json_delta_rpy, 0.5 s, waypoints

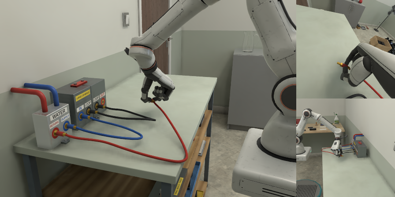R 600 -153 50, 29 -2 -96, -46 -88 -12, 0, tips 25 51 154, 26 80 156, 9 64 89, -15 60 79, -31 59 72. Base. Camera 95 817 442, 45 -83 -32, -88 -47 -2

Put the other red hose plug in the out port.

{"arm": {"position": {"x": 126.4, "y": 71.6, "z": -11.0}, "rotation": {"roll": 2.8, "pitch": -0.3, "yaw": 35.2}, "thumb": {"thumb_x": 4.2, "thumb_y": 27.6, "thumb_z": -15.6}, "index": {"index_x": 6.0, "index_y": -25.9, "index_z": -16.6}, "middle": {"middle_x": 0.0, "middle_y": -0.6, "middle_z": 0.3}, "ring": {"ring_x": -0.2, "ring_y": 0.0, "ring_z": 0.1}, "little": {"little_x": 0.6, "little_y": -0.1, "little_z": 0.1}}, "base": {"forward": 0.1, "left": 0.0, "turn_left": 0.0}}
